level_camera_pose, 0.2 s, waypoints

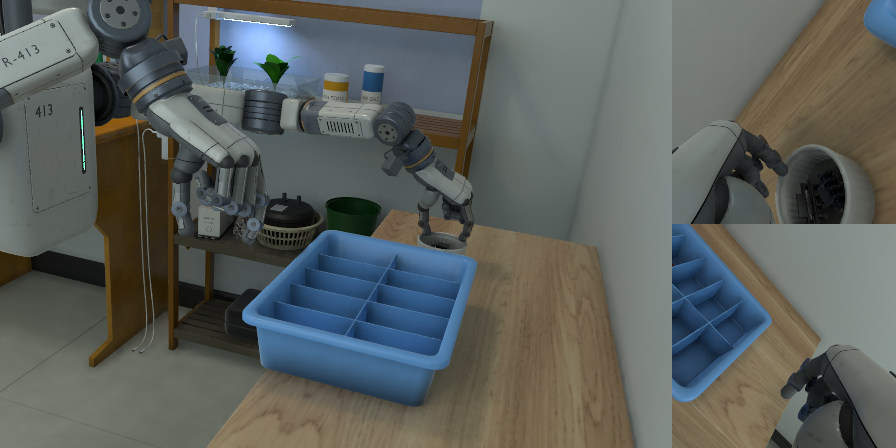R -102 247 626, -1 100 -9, 99 0 -14, 33, tips 15 13 125, 15 80 125, 6 43 74, -10 40 66, -21 39 59. L 234 401 1085, 10 97 24, -96 3 29, 31, tips 16 -15 124, 16 -79 126, 7 -43 71, -10 -41 63, -22 -40 57. Camera 460, 3 35 94, 100 -9 0
R475562407499600491599500486033t500500500i500500500m500500500r500500500l500500500 L559600521510597524404503529031t500500500i500500500m500500500r500500500l500500500

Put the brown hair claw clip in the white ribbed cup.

R475562406499600491599500486033t499499500 L559595521510597524404503529031t499500500m500500502r500500502
